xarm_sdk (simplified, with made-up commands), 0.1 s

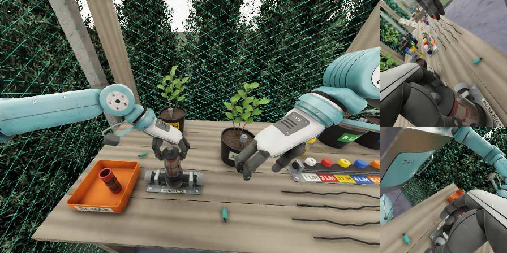R 351 -177 234, 0 0 -100, -10 100 0, 58, tips 15 10 125, 21 83 126, 4 83 126. L 470 30 157, 0 0 -100, 2 100 0, 47, tips 16 -15 124, 21 -78 125, 3 -76 125. Base. Camera 204 -7 481, 79 -7 -61, -9 -100 0
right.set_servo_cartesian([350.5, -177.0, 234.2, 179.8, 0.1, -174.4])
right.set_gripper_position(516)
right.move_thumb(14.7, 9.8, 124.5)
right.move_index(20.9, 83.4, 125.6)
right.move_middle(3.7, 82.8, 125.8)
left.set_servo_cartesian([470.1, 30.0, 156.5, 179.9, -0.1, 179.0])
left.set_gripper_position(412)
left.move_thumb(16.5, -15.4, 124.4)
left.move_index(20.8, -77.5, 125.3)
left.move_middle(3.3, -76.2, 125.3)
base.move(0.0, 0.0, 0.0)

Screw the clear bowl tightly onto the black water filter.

right.set_servo_cartesian([350.4, -177.3, 234.2, 179.8, 0.1, -174.3])
right.move_thumb(14.9, 10.4, 124.5)
right.move_index(20.8, 83.6, 125.6)
right.move_middle(3.7, 83.0, 125.9)
left.set_servo_cartesian([471.2, 29.9, 156.5, 179.9, -0.1, 151.5])
left.set_gripper_position(279)
left.move_thumb(17.3, -46.1, 117.0)
left.move_index(20.3, -57.6, 121.1)
left.move_middle(3.9, -66.1, 122.8)
base.move(0.1, 0.0, 0.0)
